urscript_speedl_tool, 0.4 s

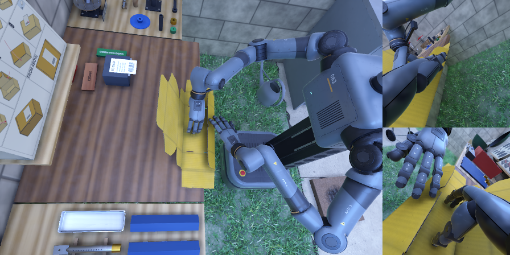R 159 858 389, -2 100 -2, -1 -2 -100, 80, tips 17 -3 123, 28 94 125, 6 94 125, -17 95 121. L 291 872 319, -10 97 22, 39 24 -89, 28, tips 58 -103 74, 33 -142 97, 6 -153 102, -22 -147 93. Base. Camera 1636, 15 91 38, 99 -16 0

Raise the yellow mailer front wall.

speedl(in_tool([0.000, 0.000, 0.000, 0.00, 0.00, 0.00]), a=5) # right
rq_move(82) # right
set_thumb([0.000, 0.005, 0.001]) # right
set_index([0.000, -0.003, 0.000]) # right
set_middle([0.000, -0.002, -0.001]) # right
set_ring([0.000, 0.000, 0.000]) # right
speedl(in_tool([-0.005, -0.001, 0.000, -0.02, 0.00, 0.00]), a=5) # left
rq_move(182) # left
set_thumb([0.000, 0.000, 0.000]) # left
set_index([0.000, 0.000, 0.000]) # left
set_middle([0.000, 0.000, 0.000]) # left
set_ring([0.002, -0.003, -0.004]) # left
set_base([0.000, 0.000, 0.000])
